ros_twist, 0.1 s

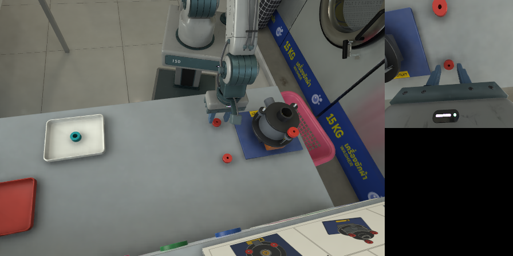R 483 91 861, 1 0 -100, 22 -98 0, 40. Camera 844 -38 1463, -46 7 -88, -6 99 11

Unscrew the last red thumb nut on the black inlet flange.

twist: {linear: {x: 0.011, y: 0.027, z: 0.167}, angular: {x: 0.04, y: 0.02, z: -1.80}}
gripper: {position: 0.040}
